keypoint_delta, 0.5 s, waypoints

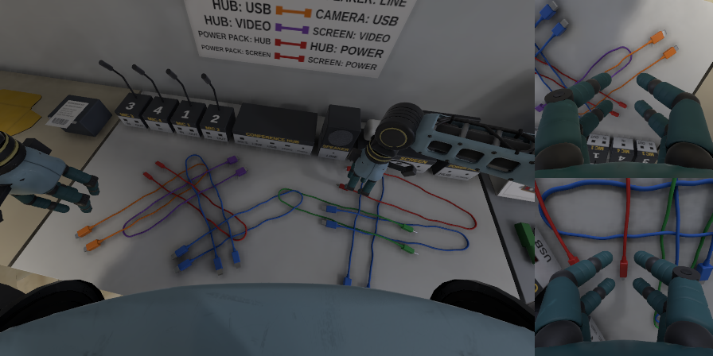R 247 518 282, 0 100 0, -40 0 -92, 23, tips 19 -20 131, 19 19 131, -19 19 131, -19 -19 131. L -370 378 170, 0 100 0, -100 0 0, 27, tips 19 22 131, 19 -21 131, -19 -21 131, -19 21 131. Base. Head 0 60. Camera 570, 0 87 50, 100 0 0

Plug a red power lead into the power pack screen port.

R500537500498500488504500510t500506500i500495500m500495500r500505500 L500500500496500501505500501t500500500i500500501m500500501r500500501 B500500500 E500499
